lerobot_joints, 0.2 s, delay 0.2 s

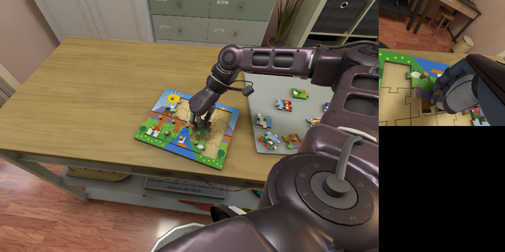R joints 78 79 -94 106 123 -63 -75, 365 -266 66, -7 4 -100, 1 100 4, 5, tips 13 30 104, 20 47 106, 5 48 104, -8 34 50, -18 34 46. Torso joints 620. Base. Head -34 55. Camera 110 -44 530, 47 -32 -82, -57 -82 0
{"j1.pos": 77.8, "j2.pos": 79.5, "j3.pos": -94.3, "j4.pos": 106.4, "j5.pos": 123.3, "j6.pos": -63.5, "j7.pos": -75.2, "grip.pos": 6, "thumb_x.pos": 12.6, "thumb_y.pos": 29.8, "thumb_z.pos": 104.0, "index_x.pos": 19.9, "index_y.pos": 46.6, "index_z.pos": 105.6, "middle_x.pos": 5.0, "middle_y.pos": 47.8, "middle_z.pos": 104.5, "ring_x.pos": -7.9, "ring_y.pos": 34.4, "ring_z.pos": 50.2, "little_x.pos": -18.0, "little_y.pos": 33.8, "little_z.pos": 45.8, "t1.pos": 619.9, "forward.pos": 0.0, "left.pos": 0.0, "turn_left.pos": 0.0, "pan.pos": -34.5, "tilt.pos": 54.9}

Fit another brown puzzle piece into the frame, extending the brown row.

{"j1.pos": 77.1, "j2.pos": 78.8, "j3.pos": -94.6, "j4.pos": 105.9, "j5.pos": 123.4, "j6.pos": -63.2, "j7.pos": -76.2, "grip.pos": 0, "thumb_x.pos": 13.6, "thumb_y.pos": 34.9, "thumb_z.pos": 102.6, "index_x.pos": 19.0, "index_y.pos": 42.6, "index_z.pos": 104.2, "middle_x.pos": 5.0, "middle_y.pos": 46.3, "middle_z.pos": 103.9, "ring_x.pos": -8.0, "ring_y.pos": 34.5, "ring_z.pos": 50.0, "little_x.pos": -17.8, "little_y.pos": 33.9, "little_z.pos": 45.9, "t1.pos": 619.9, "forward.pos": -0.1, "left.pos": -0.1, "turn_left.pos": 0.0, "pan.pos": -34.5, "tilt.pos": 54.9}
